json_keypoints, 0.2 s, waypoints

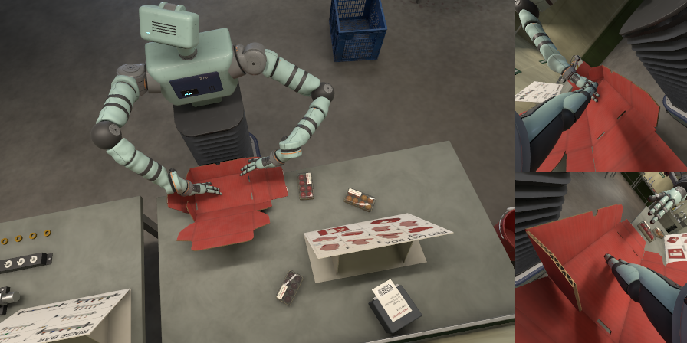R 441 -93 815, 0 -21 -98, 0 98 -21, 25, tips 46 87 63, 23 120 81, 4 129 85. L 416 187 880, 1 -13 -99, 0 99 -13, 24, tips 47 -87 62, 23 -121 81, 4 -126 88. Base. Camera 1011 179 2096, -44 -1 -90, 17 98 -9
{"right": {"points": [441.6, -67.5, 932.2, 441.2, -114.8, 819.7, 441.3, -71.3, 810.2], "thumb": [46.5, 87.4, 62.5], "index": [22.7, 120.2, 81.3], "middle": [3.8, 128.9, 85.4]}, "left": {"points": [415.4, 202.4, 998.9, 416.4, 208.9, 877.1, 416.5, 165.7, 882.6], "thumb": [47.1, -87.3, 62.3], "index": [22.8, -120.5, 81.3], "middle": [3.8, -126.3, 88.1]}, "base": [0.0, 0.0, 0.000]}

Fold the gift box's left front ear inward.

{"right": {"points": [440.3, -75.0, 916.3, 440.2, -120.8, 803.1, 440.5, -77.0, 794.2], "thumb": [46.5, 86.8, 62.7], "index": [22.3, 120.7, 81.2], "middle": [4.1, 130.3, 83.6]}, "left": {"points": [339.3, 298.6, 973.0, 340.1, 280.7, 852.4, 342.4, 238.9, 866.7], "thumb": [47.0, -87.5, 62.4], "index": [24.2, -119.3, 82.5], "middle": [3.3, -128.3, 86.0]}, "base": [0.3, 0.0, 0.000]}
